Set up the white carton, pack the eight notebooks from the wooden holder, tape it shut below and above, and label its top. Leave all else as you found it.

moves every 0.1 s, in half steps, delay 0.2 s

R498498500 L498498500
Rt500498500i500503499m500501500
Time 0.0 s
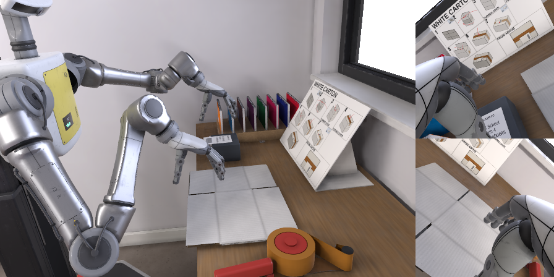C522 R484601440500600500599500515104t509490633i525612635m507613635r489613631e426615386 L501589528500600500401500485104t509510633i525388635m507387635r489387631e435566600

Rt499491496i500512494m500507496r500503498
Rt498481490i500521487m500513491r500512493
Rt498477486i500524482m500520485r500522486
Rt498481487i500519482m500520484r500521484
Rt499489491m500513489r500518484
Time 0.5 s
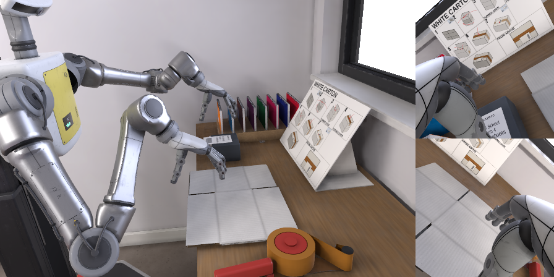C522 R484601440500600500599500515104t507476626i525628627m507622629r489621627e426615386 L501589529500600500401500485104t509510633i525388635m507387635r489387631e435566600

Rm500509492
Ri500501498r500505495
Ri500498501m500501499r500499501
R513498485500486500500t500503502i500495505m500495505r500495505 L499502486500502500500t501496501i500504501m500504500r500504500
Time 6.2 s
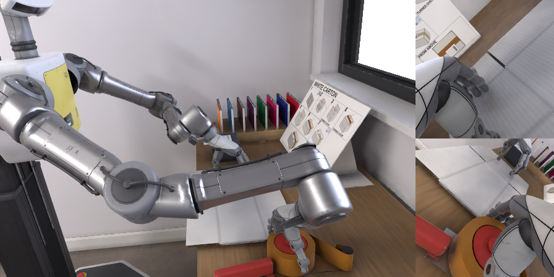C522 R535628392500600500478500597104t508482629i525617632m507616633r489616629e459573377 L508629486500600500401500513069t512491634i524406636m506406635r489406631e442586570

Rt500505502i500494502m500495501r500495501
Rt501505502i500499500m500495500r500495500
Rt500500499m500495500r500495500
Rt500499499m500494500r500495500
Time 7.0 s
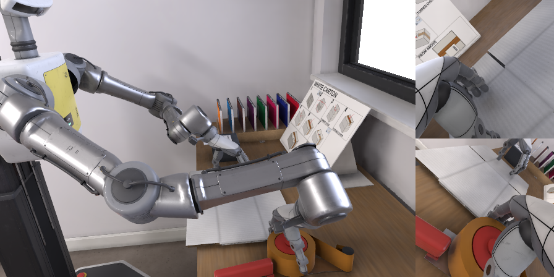C522 R535628392500600500478500597104t509489632i525611635m507609635r489607631e459573377 L508629486500600500401500513069t512491634i524406636m506406635r489406631e442586570

R496498502t500533502i499482503m500485500r500491501
Rt499532502
Rt499532502
Rt499532502m500484500
R496494502t499532502r501491501 L498500502
R496488502t499532502 L498506502
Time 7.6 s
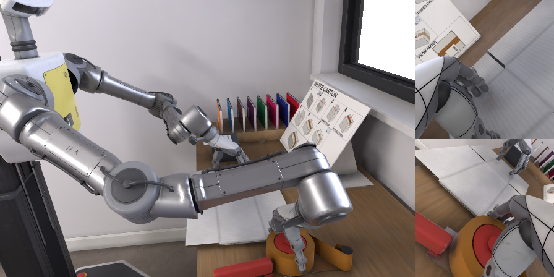C522 R535628392500600500478500597102t509492633i526610635m507610635r488608631e459573377 L508629486500600500401500513069t512491634i524406636m506406635r489406631e442586570

R496474502t498532501 L498510500
R496456502t498532501 L498510500
R496444502t498531501i498482503m500483500 L496508502e502498498
R496440502t498530501 L496512502
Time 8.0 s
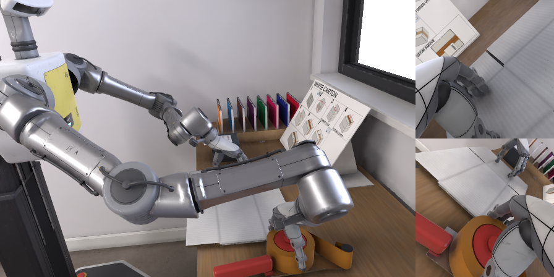C522 R535624392500600500478500597101t509494633i526611634m507611635r488608631e458572375 L508631486500600500401500513069t512491634i524407636m506406635r489406631e442587569

R498442502t497529501 L498514492
R498446502t497529501i498481504 L498514472i501499500
R498460502t497529501 L499514452t500495500i501501500m500502500
R498478500t497529501 L499514444t500489500i502504500m500503500
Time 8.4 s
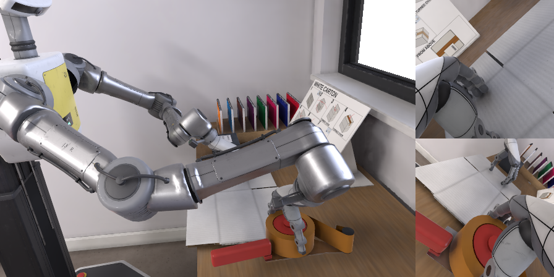C522 R535613392500600500478500597101t509494633i526611634m507611635r488609631e458568373 L509631484501600500401501513070t511493634i523407636m506406635r489406631e442586568

Rt497529501i498479504 L496514442t501486499i501505500m500503499
Rt496529501 L495516444t501489500m500502500
Rt496529501 L497516444500502502500t500495500i502502500m500499500e511500449
Rt496529501 L497516444t499499500i502499500e511498449
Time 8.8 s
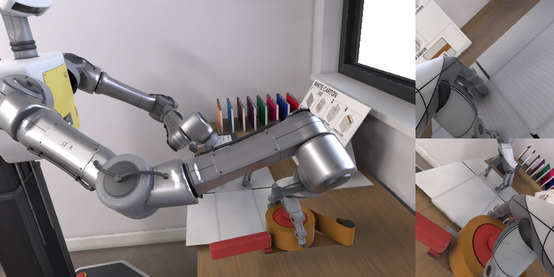C522 R535611392500600500478500597102t509493633i526612634m507611635r488609631e458568373 L509631473501600500401501513060t513486634i522411635m506410635r489406631e445587557

Rt496529501 L497516444t499502500e507502447
Rt496529501r502490502 L497516446t499503500i502497501m500498500e503504448
Rt495529501 L497516446i502496501e503502446
Rt495529501 L495516446t499503500
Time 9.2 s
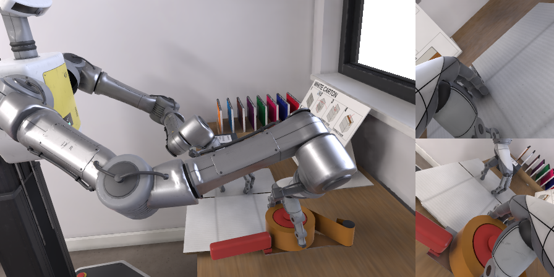C522 R535611392500600500478500597102t509493633i526612634m507611635r489609631e458568373 L510631462500600500401500514059t513486634i523413635m506409635r489406631e447585547

Rt495528501r501491501 L495516448
Rt495528501 L497516448t499504500
Rt495528501 L496508462i502495500
Rt495528501 L495494486
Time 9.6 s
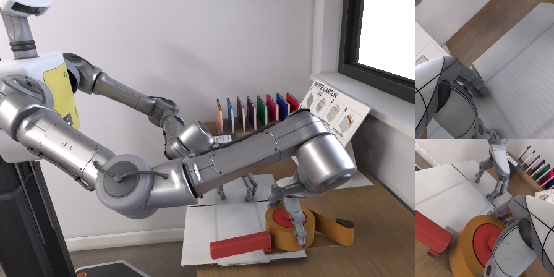C522 R535611392500600500478500597102t509493633i526612634m507611635r489609631e458568373 L510631451501600500401501514061t512487634i523413635m506407635r489406631e448584537

Rt494528501 L495472514
Rt494528501 L496448538m500501500r500501500e512478535
R494492504t494528501 L493434553t500502500i500498500m500499500r499500500e515472547
Rt494528501 L493430557r500499500
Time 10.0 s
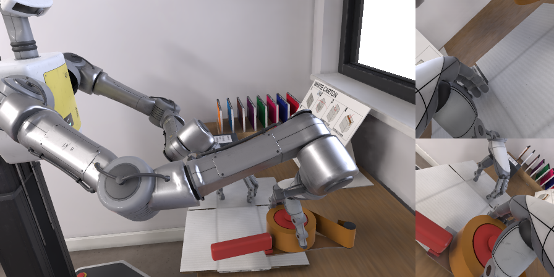C522 R535611392500600500478500598102t509493633i526612634m507611635r489609631e458568373 L510626453500600500401500514066t512490634i525408635m506407635r489406631e449583539

Rt494528501i498478504 L495446544r500499500
Rt494528501 L497474522
Rt494527501
Rt493527501 L498498500
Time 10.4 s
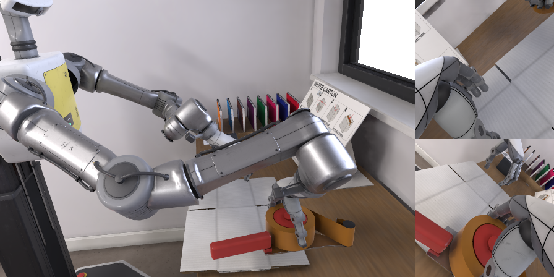C522 R535611392500600500478500597102t509493633i526612634m507611635r489609631e458568373 L509615461500600500401500514069t512492634i525406635m506406635r489405631e451579547

Rt493527501
Rt493527501r501490501
Rt493527501
R496492502t493527501i497478504 L496496502
Rt493527501
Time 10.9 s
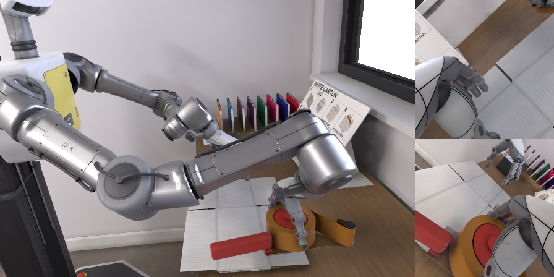C522 R535611392500600500478500597102t509493633i526612634m507611635r489609631e458568373 L509615461500600500401500514069t512492634i525406635m506406635r489405631e451579547

Rt493527501
Rt492527501 L496498502
Rt492527501
Rt492526501 L496502506
Rt492526501m500482501 L495518524
Rt492526501r502490502 L493538547
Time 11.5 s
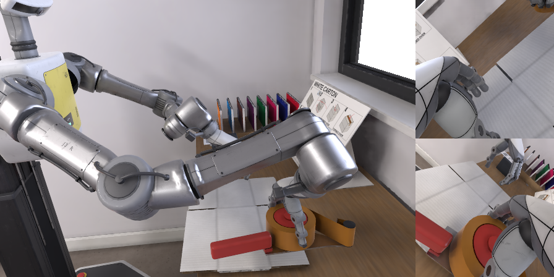C522 R535611392500600500478500597102t509493633i525612634m507611635r489609631e458567373 L509615461500600500401500514069t512492634i525406635m506406635r489405631e451579548

Rt492526501 L492548559
Rt492526500 L494548559
Rt492526501r502491501 L495544544e482516535
Rt492526501 L496538530
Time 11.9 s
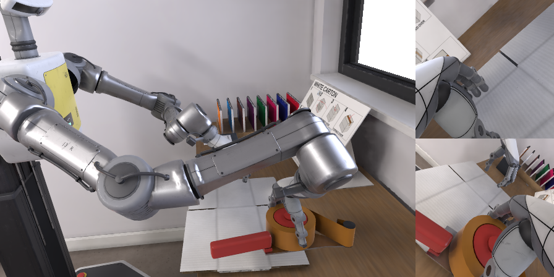C522 R535611392500600500478500597102t509494633i525612634m507611636r489609632e458567373 L508625472500600500401500514069t512492634i525406635m506406635r489405631e446585557

Rt492526501 L495534516
Rt492526501i498477504 L496528506
Rt492526501r501491501 L498514502
Rt492526501 L496510500i500499501
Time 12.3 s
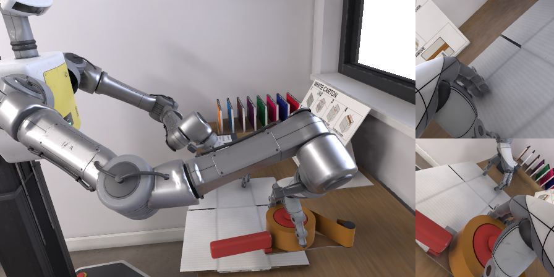C522 R535611392500600500478500597102t509493633i526612634m507611636r489609632e458567373 L508632476501600500401501514069t512492634i525407635m506407635r489405631e444587560

Rt492526501 L497510488m500500501
Rt492526501 L498510474
Rt492526501 L498512464
Rt492526501 L498512460i502498500
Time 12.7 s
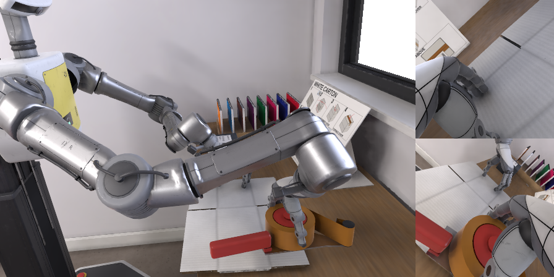C522 R535610392500600500478500597102t509493633i526612634m507611636r489609632e458567373 L508631474501600500401501514069t512492634i523408635m506406635r489405631e444588558

Rt492526501 L498512460
Rt492526501 L498512462i503498501
Rt492526501 L496510462i503498501e508496463
Rt492526501 L496512462e508496463
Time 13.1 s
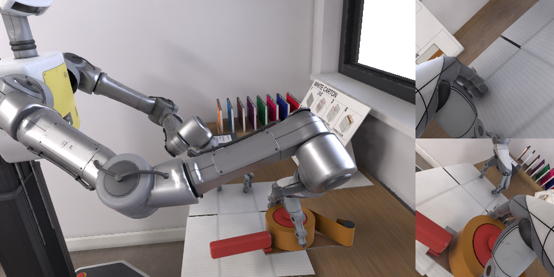C522 R535611392500600500478500597102t509493633i526612634m507611636r489609632e458567373 L509631466501600500401501513069t512492634i524407635m506406635r489405631e445588551

Rt492526501 L498512462t500500501i503498500
Rt492526501 L496512466
Rt492526501 L497512476
Rt493526501 L495510490m500500499
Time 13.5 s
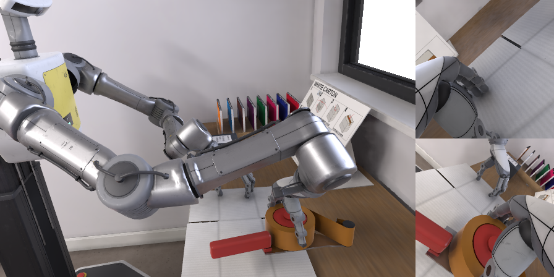C522 R535610392500600500478500597102t509493633i526612634m507611636r489609632e458567373 L509631459501600500401501513069t512492634i525407636m506406636r489405631e447587544

Rt493526501 L494504496i502498500
Rt493527501 L494494500
Rt493527501 L495478510
Rt493527501 L496462526i500499500m500500501
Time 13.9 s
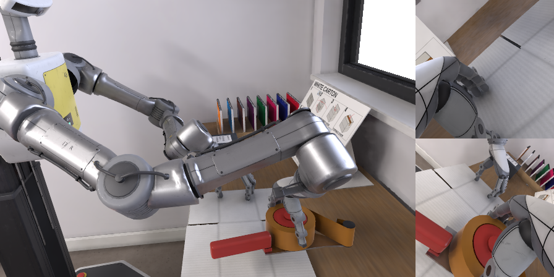C522 R535611392500600500478500597102t509493633i526612634m507611636r489609632e458567373 L508631457500600500401500514070t512492635i527405636m506406635r489405631e447586543

Rt493527501 L494450538t500500499i498501500
Rt493527501 L495446544e510476537
Rt493527501 L497446544e510472537
Rt493527501 L496450540
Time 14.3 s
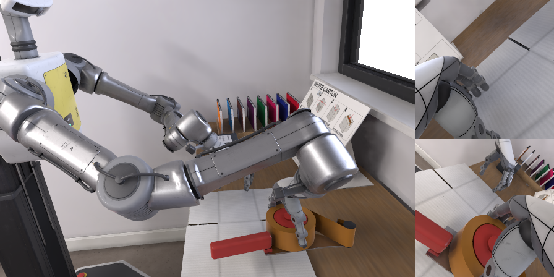C522 R535610392500600500478500597102t509493633i526612634m507611636r489609632e458568373 L508621465500600500401500514069t512492634i525406636m506406636r489405631e448583550

Rt493527501 L496466526
Rt493527501r502491501
Rt493527501
Rt493527501
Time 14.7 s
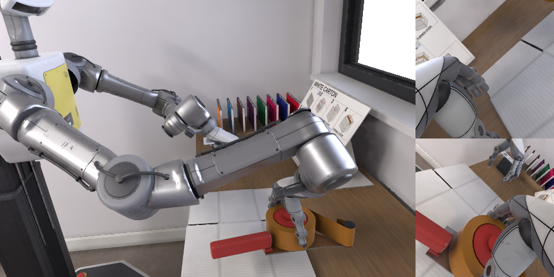C522 R535611392500600500478500597102t509493633i526612634m507611636r490609632e458567373 L508616470500600500401500514069t512492634i525406636m506406636r489405631e449580555

Rt493527501
Rt493527501 L498498502
R497494522498510500500t493527501 L489486523
R500492558498524500500t493527501i497476504 L474466558
R501490588500536500500t493527501 L463452588
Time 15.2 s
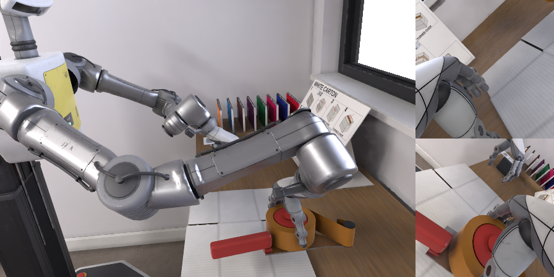C522 R535611392500600500479500598102t509493633i526611634m507611636r490609632e458568373 L508615470500600500401500514069t512492634i525406636m506406636r489405631e449580557

R502488598500540498500t493527501 L460448599e481484587
R504488596502540498500t493527501e491534511 L460450599e477478588
R504490594502540500500t493527501e495530514 L462452597e473478586
R504490594502540500500t494527501 L464454598e467478584
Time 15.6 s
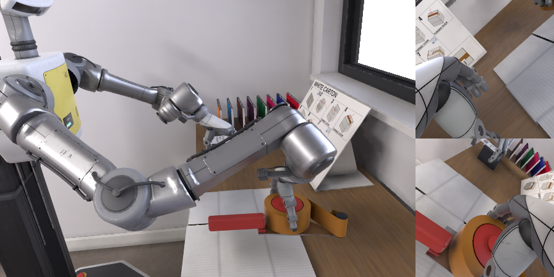C522 R536610410500600499504501600102t509493633i526611634m507611636r490609632e454576373 L501606487501600499401501514069t512492634i525406636m506406636r489405631e444578575

R504492596502538498500t494527501r501492501 L466460602502496502500e461480585
R506490596500538498500t494527501 L469464606500494502500e455478583
R504492596500540498500t494527501 L471468608500494502500e447478583
R506492596500540498500t494527501 L473472610502494502500e441476582
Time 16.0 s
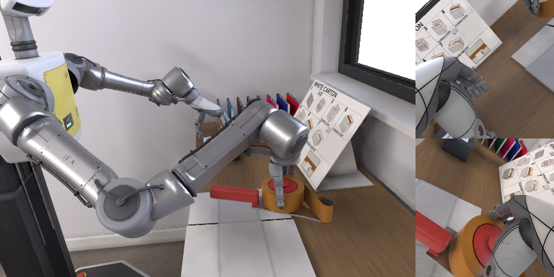C522 R538609429500600500532500595102t509493633i526611634m507611636r490609632e454583378 L494597508501600500401501512069t512492634i525406636m506406636r489405631e436574593

R508492598502538498500t494527501 L473474610502494502500e435472582
R510494600502536498500t494527501 L473476610500494500500e429470579
R510496604500534498500t494527501 L473476610500492500500
R513496605500532498500t494527501 L479480585
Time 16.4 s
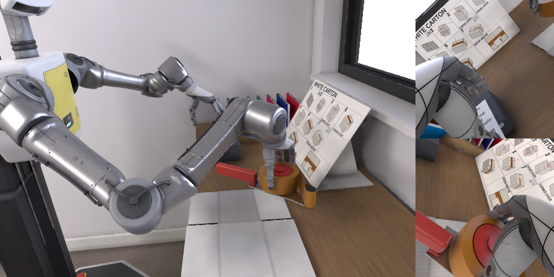C522 R540608449500600500558500582102t509493633i526611634m507611636r489609632e456588389 L489592531500600500400500508069t512492634i525406636m506406636r489405631e422569611

R515496605500532498500t494527501 L489488543
R516500601500532498500t494527501
R516500601500532498500t494527501
R514500599500532498500t494527501
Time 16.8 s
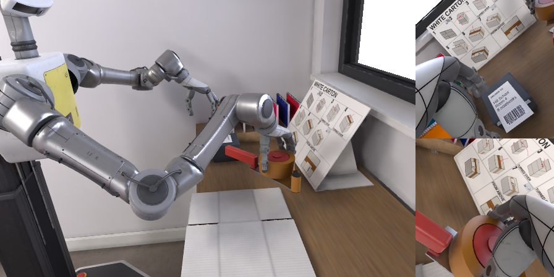C522 R543608471499600500576500565102t509493633i526611634m507611636r489609632e461590406 L486589545501600499400501505069t512492634i525406636m506406636r489405631e413565618

R512498599500532498500t494527501
R512498597500530498500t494527501
R510500600500524498500t494527501
R510504600498518498500t494527501e513460585
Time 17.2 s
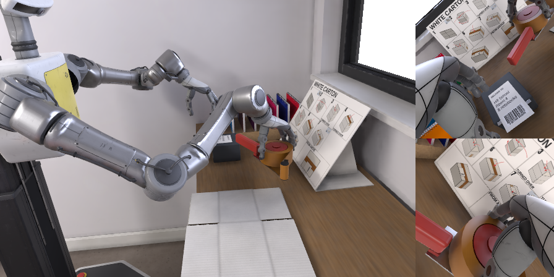C522 R547609492499600500589501546102t509493633i526611634m507611636r489609632e464588426 L486589545500600500400500505069t512492634i525406636m506406636r489405631e413565618

R508504598498512498500t494527501e513454581
R508504594500510498500t494527501e505456588
R506506594502508498500t494527501e498458594
R504502572500506496500t494527501
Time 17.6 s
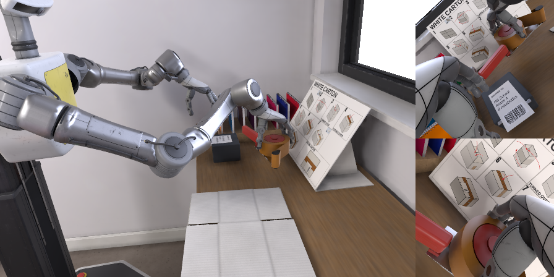C522 R550611513499600500594501535102t509493633i526611634m507611636r489609632e466580444 L486589545500600500400500505069t512492634i525406636m506406636r489405631e414565618

R500498534t494527501
Rt494527501
Rt494527501
Rt494528501 L498498496
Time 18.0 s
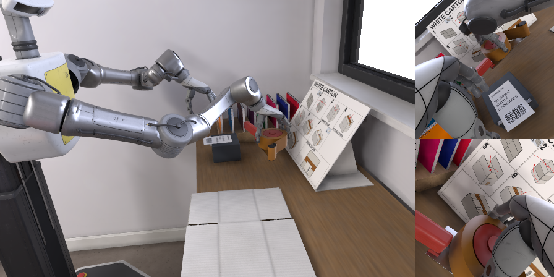C522 R551613525500600499595500531102t509493633i526611634m507611636r489609632e465576454 L486589545500600500400500505069t512492634i525406636m506406636r489405631e414565618

Rt494528501
Rt494528501m499483500
R498496496t494528501 L498498496
Rt494528501
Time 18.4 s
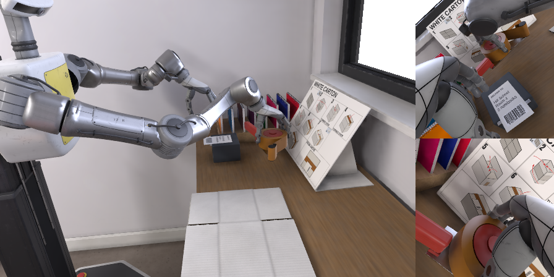C522 R551613525500600500595500531102t509493633i526611634m507611636r489609632e465576453 L486589545500600500400500505069t512492634i525406636m506406636r489405631e414565618

Rt494528501
Rt494528501
Rt494528501
R498498498t494528501
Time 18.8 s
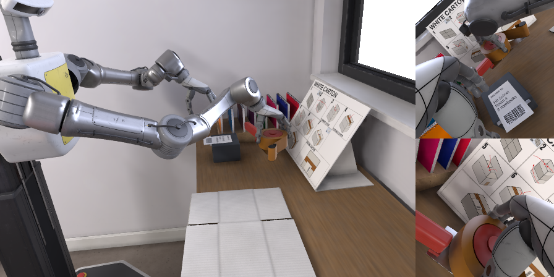C522 R551613524500600500595500531102t509493633i526611634m507611636r489609632e465576453 L486589545500600500400500505069t512492634i525406636m506406636r489405631e414565618

R498520498t494528501
R498546496t494528501m500483500
R496554496t494528501
R498546496502500500500t494528501
R496536496t494528501
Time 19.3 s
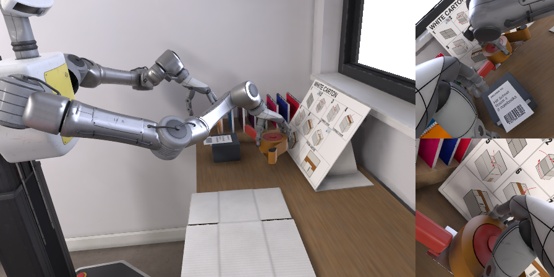C522 R551620524500600499595500531102t509493633i526611634m507611636r489609632e464579454 L486589545500600500400500505069t512492634i525406636m506406636r489405631e414565618

R496528496t494528501
R496512498t494528501
R498502498t494528501
Rt494528501
